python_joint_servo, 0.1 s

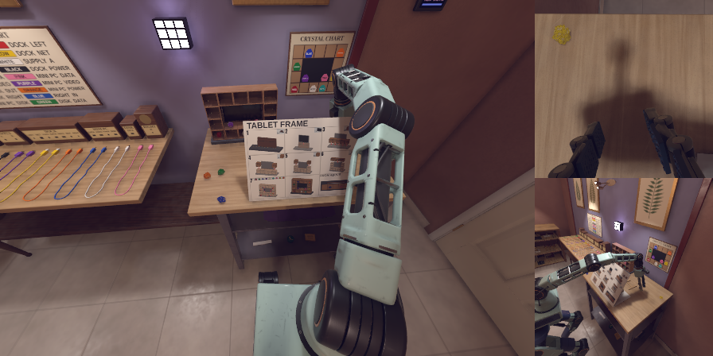R joints 19 60 26 43 -40 73 68, 731 -196 91, 13 -30 -95, -91 -41 0, 48. Torso joints 302. Base. Camera -2 138 587, 67 2 -74, 3 -100 0
arm.servo_j([0.328, 1.048, 0.450, 0.743, -0.703, 1.276, 1.193])
arm.gripper.move(0.048)
torso.move(0.302)
base.move(0.000, 0.000, 0.000)

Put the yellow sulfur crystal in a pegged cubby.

arm.servo_j([0.328, 1.049, 0.450, 0.740, -0.702, 1.278, 1.191])
base.move(0.027, -0.024, 0.000)
